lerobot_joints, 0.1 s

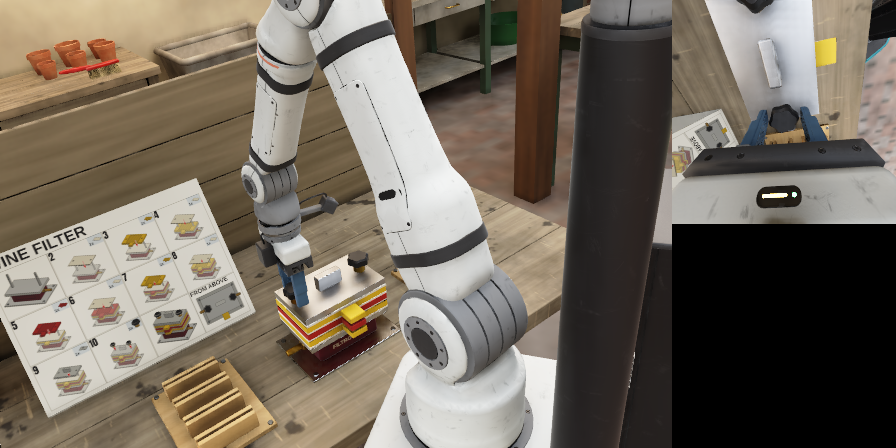R joints 29 20 131 0 29 101, 396 -187 150, -1 0 -100, -77 64 1, 47. Torso joints 565. Base. Camera -66 512 771, 39 -76 -52, -91 -38 -14
{"j1.pos": 29.0, "j2.pos": 20.0, "j3.pos": 130.9, "j4.pos": -0.2, "j5.pos": 29.5, "j6.pos": 100.6, "grip.pos": 42, "t1.pos": 565.0, "forward.pos": 0.0, "left.pos": 0.0, "turn_left.pos": 0.0}

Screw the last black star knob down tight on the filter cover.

{"j1.pos": 29.1, "j2.pos": 20.0, "j3.pos": 130.7, "j4.pos": 0.2, "j5.pos": 29.9, "j6.pos": 70.6, "grip.pos": 42, "t1.pos": 565.0, "forward.pos": 0.0, "left.pos": 0.0, "turn_left.pos": 0.0}
